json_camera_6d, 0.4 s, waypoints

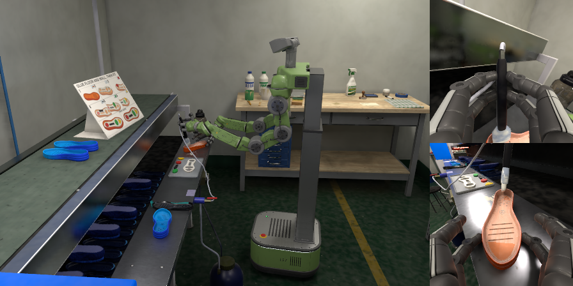R -94 -8 2564, -55 58 -60, -81 -19 56, 111, tips 18 -65 146, 18 62 147, -18 40 146, -18 -40 147. L -209 -124 2399, -66 -15 73, 71 -41 56, 9, tips 19 13 145, 18 -13 145, -18 -13 145, -18 15 146. Base. Camera 869, -1 -94 -33
{"right": {"position": [-0.094, -0.008, 2.564], "rotation": [-0.214, -0.791, -0.573, -0.808, -0.187, 0.559], "gripper": 0.111, "thumb": [0.018, -0.065, 0.146], "index": [0.018, 0.062, 0.147], "middle": [-0.018, 0.040, 0.146], "ring": [-0.018, -0.040, 0.147]}, "left": {"position": [-0.209, -0.124, 2.399], "rotation": [-0.219, -0.898, -0.382, 0.714, -0.415, 0.564], "gripper": 0.009, "thumb": [0.019, 0.013, 0.145], "index": [0.018, -0.013, 0.145], "middle": [-0.018, -0.013, 0.145], "ring": [-0.018, 0.015, 0.146]}, "base": [0.000, 0.000, 0.000]}

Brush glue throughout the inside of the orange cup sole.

{"right": {"position": [-0.094, -0.008, 2.564], "rotation": [-0.213, -0.790, -0.574, -0.808, -0.188, 0.559], "gripper": 0.110, "thumb": [0.018, -0.064, 0.146], "index": [0.018, 0.062, 0.147], "middle": [-0.018, 0.033, 0.146], "ring": [-0.018, -0.032, 0.146]}, "left": {"position": [-0.200, -0.148, 2.410], "rotation": [-0.189, -0.917, -0.351, 0.720, -0.373, 0.585], "gripper": 0.000, "thumb": [0.018, -0.010, 0.133], "index": [0.018, 0.021, 0.125], "middle": [-0.018, 0.019, 0.127], "ring": [-0.018, -0.019, 0.127]}, "base": [0.000, 0.000, 0.000]}
